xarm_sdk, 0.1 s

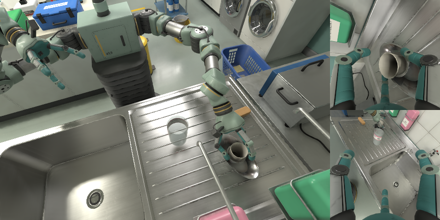R 436 -163 290, 62 57 -54, 60 -79 -13, 142, tips 0 -82 147, 71 41 147, -71 41 147. L 827 331 78, 79 12 -60, -16 -90 -41, 78, tips 0 48 147, 39 -23 146, -41 -24 147. Camera 940 72 626, -56 10 -82, 30 95 -9
right.set_servo_cartesian([436.4, -162.6, 290.0, -166.5, -56.0, 26.2])
right.set_gripper_position(850)
right.move_thumb(0.0, -81.8, 146.7)
right.move_index(70.7, 40.8, 146.8)
right.move_middle(-70.7, 40.8, 146.7)
left.set_servo_cartesian([827.2, 331.0, 78.5, -145.7, -43.9, -35.7])
left.set_gripper_position(464)
left.move_thumb(0.0, 47.7, 146.8)
left.move_index(39.2, -23.0, 146.5)
left.move_middle(-40.8, -23.7, 146.7)

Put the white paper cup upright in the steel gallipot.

right.set_servo_cartesian([436.3, -162.4, 290.1, -166.5, -56.1, 26.2])
left.set_servo_cartesian([827.9, 331.0, 80.4, -145.7, -43.9, -35.7])
left.set_gripper_position(500)
left.move_thumb(0.0, 50.5, 146.7)
left.move_index(43.2, -25.0, 146.5)
left.move_middle(-43.7, -25.7, 146.5)
